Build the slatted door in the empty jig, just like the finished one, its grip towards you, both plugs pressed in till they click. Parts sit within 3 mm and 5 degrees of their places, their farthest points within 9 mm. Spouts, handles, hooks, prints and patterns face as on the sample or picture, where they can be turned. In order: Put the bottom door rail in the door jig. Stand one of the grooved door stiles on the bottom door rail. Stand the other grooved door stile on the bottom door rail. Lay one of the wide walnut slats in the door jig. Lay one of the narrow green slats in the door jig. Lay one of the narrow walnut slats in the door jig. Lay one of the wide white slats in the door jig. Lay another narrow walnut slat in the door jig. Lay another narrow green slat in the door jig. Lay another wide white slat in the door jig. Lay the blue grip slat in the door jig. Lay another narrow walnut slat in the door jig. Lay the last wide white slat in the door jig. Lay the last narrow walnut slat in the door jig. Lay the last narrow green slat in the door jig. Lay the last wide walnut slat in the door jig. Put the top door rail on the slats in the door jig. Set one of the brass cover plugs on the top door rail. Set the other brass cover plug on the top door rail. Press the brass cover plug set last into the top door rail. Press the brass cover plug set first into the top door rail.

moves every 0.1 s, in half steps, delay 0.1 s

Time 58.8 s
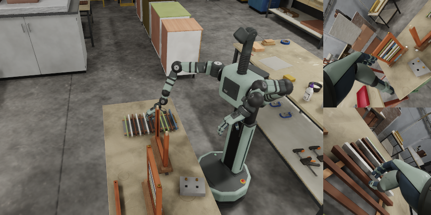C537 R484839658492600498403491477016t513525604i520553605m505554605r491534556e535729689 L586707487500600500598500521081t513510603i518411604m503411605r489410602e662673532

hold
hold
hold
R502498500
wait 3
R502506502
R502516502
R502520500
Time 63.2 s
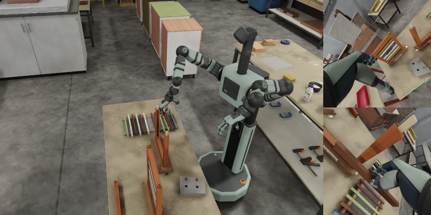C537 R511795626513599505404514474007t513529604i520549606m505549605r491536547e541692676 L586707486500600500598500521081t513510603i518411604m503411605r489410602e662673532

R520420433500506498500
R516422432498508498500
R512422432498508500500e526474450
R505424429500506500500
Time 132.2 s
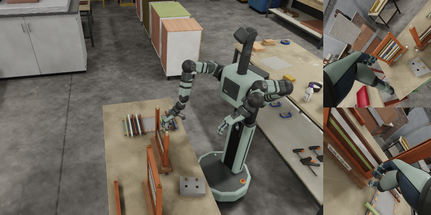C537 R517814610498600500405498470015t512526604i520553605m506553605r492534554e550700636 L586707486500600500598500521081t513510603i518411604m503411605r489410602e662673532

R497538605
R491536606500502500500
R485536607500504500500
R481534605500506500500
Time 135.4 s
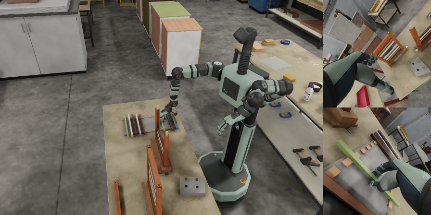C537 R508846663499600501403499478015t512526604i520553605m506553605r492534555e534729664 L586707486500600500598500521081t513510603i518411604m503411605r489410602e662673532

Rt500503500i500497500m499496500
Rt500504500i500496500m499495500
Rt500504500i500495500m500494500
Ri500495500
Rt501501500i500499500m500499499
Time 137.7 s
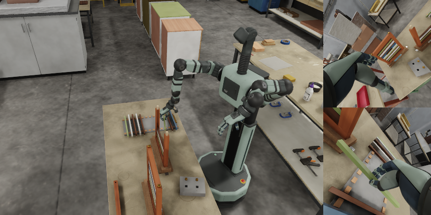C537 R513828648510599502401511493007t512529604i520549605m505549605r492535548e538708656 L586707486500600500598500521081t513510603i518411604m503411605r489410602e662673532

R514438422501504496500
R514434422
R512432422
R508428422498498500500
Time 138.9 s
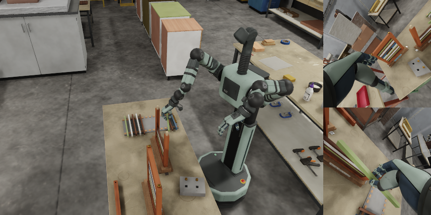C537 R516782597514599504401514491007t512529604i520549605m505549605r492536547e562679638 L586707486500600500598500521081t513510603i518411604m503411605r489410602e662673532

R477418442500488500500
R477416442498488500500
R479422446498490500500
R480432452500490500500
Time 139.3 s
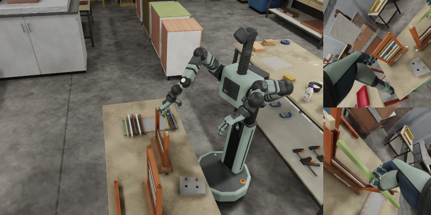C537 R511764583514599505403514482007t512529604i520549605m505549605r492536547e567677636 L586707486500600500598500521081t513510603i518411604m503411605r489410602e662673532

R486462467
R492506485500496500500
R496532497
R498538502
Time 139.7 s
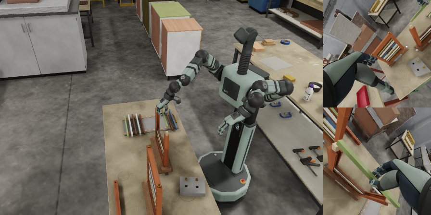C537 R508756575514599506404515477007t512529604i520549605m505549605r492536547e568680631 L586707486500600500598500521081t513510603i518411604m503411605r489410602e662673532

R500532504
R503530506
R502522504
hold
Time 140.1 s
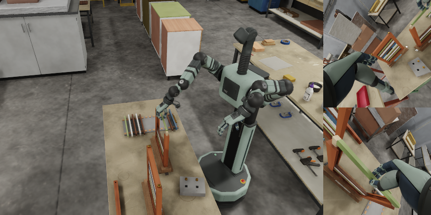C537 R507764575514599506404515477007t512529604i520549605m505549605r492536547e566683630 L586707486500600500598500521081t513510603i518411604m503411605r489410602e662673532

hold
hold
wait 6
R501500506
hold
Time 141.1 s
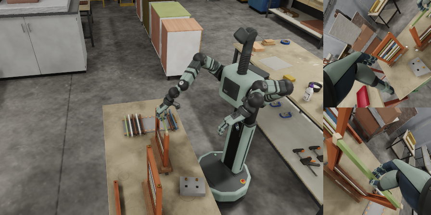C537 R507766574514599506404515477007t512529604i520549605m505549605r492536547e566683630 L586707486500600500598500521081t513510603i518411604m503411605r489410602e662673532

R501498506
hold
R502498504
R502500504
R500506504498500502500
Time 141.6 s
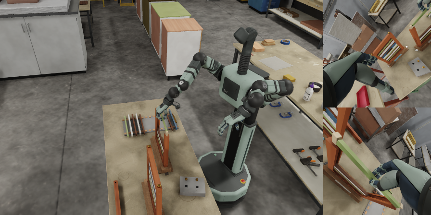C537 R507766575514599506404515477007t512529604i520549605m505549605r492536547e566683630 L586707486500600500598500521081t513510603i518411604m503411605r489410602e662673532

R500512504497498504500
R500512504
R496508502
R494504503
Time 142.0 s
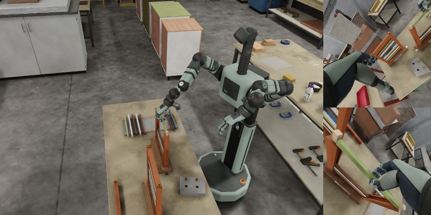C537 R507768575512599504404512475007t512529604i520549605m505549605r492536547e565683630 L586707486500600500598500521081t513510603i518411604m503411605r489410602e662673532

R494502501500500502500
R500504502498500512500
R507506505495500521500
R507502505496500515500
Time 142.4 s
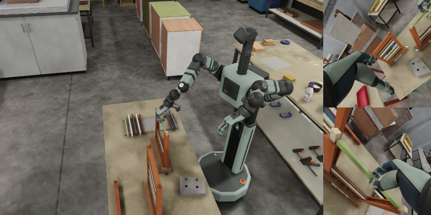C537 R506770575506600503403506475007t512529604i520549605m505549605r492536547e565684630 L586707486500600500598500521081t513510603i518411604m503411605r489410602e662673532

R504500503
hold
hold
hold
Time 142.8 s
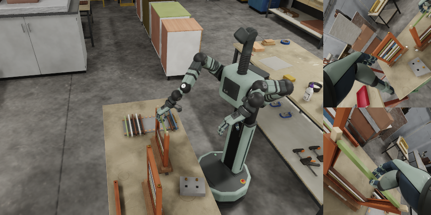C537 R506770575502600502403502475007t512529604i520549605m505549605r492536547e567683629 L586707486500600500598500521081t513510603i518411604m503411605r489410602e662673532

hold
hold
R502516504499500504500
R502538504499500506500
R502558504499500508500
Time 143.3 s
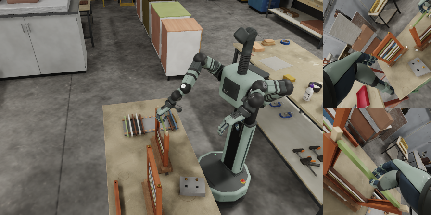C537 R506771575500600501403501475007t512529604i520549605m505549605r492536547e567684629 L586707486500600500598500521081t513510603i518411604m503411605r489410602e662673532

R502568504497500508500
R502572504497500506500t500511497i499493498
R501572506e474554485
R501572506500502502500e470560490
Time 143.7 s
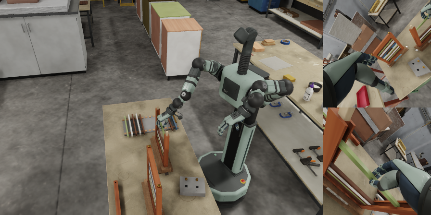C537 R507784575496600500403496475007t512529604i520549605m505549605r492536547e564691625 L586707486500600500598500521081t513510603i518411604m503411605r489410602e662673532

R500572504
R500568504
R500562504e478558499
R502548504e478550503
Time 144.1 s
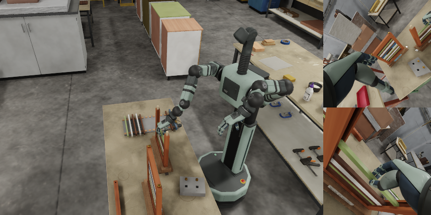C537 R507802575495600500403495475007t512528604i520549605m505549605r492536547e559703622 L586707486500600500598500521081t513510603i518411604m503411605r489410602e662673532

R500534504
R500516504
hold
hold
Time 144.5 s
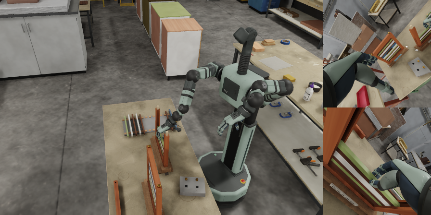C537 R507810575495600500403495475007t512529604i520549605m505549605r492536547e557711623 L586707486500600500598500521081t513510603i518411604m503411605r489410602e662673532

hold
hold
hold
hold
Rt500509497i499495498m500496498
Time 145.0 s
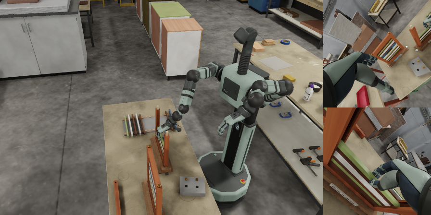C537 R507810575494600500403495475007t512529604i520549605m505549605r492536547e557711623 L586707486500600500598500521081t513510603i518411604m503411605r489410602e662673532

R500496502t500503499i500498499m500499499
Rt500499500i500501500m500501500
R500492504
R503474506t500499500i500501500m500501500
R505460511t500499500i500501500m500501500
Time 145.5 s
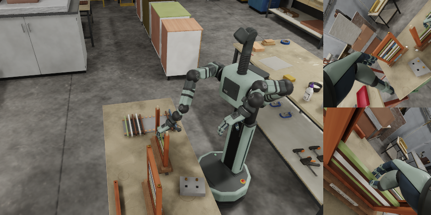C537 R507809575495600500403495475010t512527604i520550605m505550605r492536547e557710623 L586707486500600500598500521081t513510603i518411604m503411605r489410602e662673532

R512462531498502500500t500497500i500503500m500503500
R521474556498504500500t500498500
R526480579500506502500r500499504
R530484593500508502500r500498505
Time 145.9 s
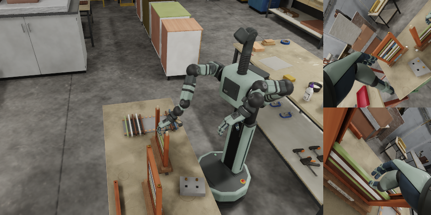C537 R509802582494600499403494477015t512525604i520552605m505552606r492536547e556701627 L586707486500600500598500521081t513510603i518411604m503411605r489410602e662673532

R528486599498508500500t501500500r500498506
R525490604500508500500r500499505
R515500605500506502500
R499510605500504502500
